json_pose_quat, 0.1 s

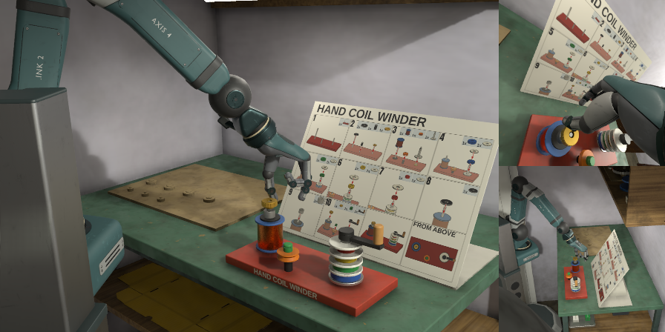R 255 -397 123, 0 0 -100, 40 -92 0, 22, tips 27 21 124, 15 73 125, 6 43 74. Base. Camera -767 -461 495, 95 13 -29, 12 -99 -4
{"arm": {"position": [0.255, -0.397, 0.123], "rotation": [0.002, -0.979, -0.206, -0.001], "gripper": 0.022, "thumb": [0.027, 0.021, 0.124], "index": [0.015, 0.073, 0.125], "middle": [0.006, 0.043, 0.074]}, "base": [0.000, 0.000, 0.000]}

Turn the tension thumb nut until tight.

{"arm": {"position": [0.238, -0.398, 0.123], "rotation": [0.002, -0.981, -0.193, -0.001], "gripper": 0.018, "thumb": [0.015, 0.026, 0.123], "index": [0.015, 0.074, 0.125], "middle": [0.006, 0.043, 0.075]}, "base": [0.000, 0.000, -0.001]}
